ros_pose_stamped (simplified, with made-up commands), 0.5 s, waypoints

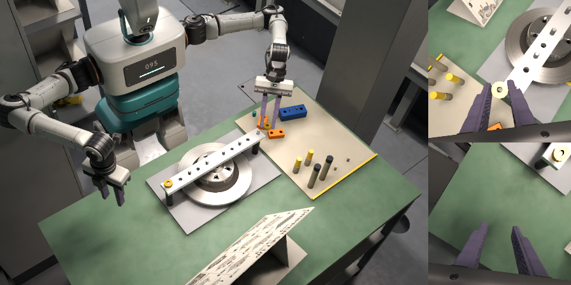R 484 -330 213, 0 0 -100, 87 50 0, 44. L 488 270 179, 37 -34 -87, -69 -72 0, 29. Base. Camera 1218 -507 1414, -49 37 -79, 56 83 3
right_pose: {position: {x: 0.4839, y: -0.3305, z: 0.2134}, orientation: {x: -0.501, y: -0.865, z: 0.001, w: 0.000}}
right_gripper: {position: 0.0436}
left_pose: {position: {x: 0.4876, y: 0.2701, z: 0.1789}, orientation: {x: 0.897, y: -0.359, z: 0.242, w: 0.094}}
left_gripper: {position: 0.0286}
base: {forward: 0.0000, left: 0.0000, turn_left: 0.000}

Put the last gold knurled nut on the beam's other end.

right_pose: {position: {x: 0.4842, y: -0.3302, z: 0.2133}, orientation: {x: -0.501, y: -0.865, z: 0.000, w: 0.000}}
left_pose: {position: {x: 0.4738, y: 0.2445, z: 0.1754}, orientation: {x: 0.892, y: -0.370, z: 0.239, w: 0.098}}
left_gripper: {position: 0.0003}
base: {forward: 0.0001, left: 0.0000, turn_left: 0.000}
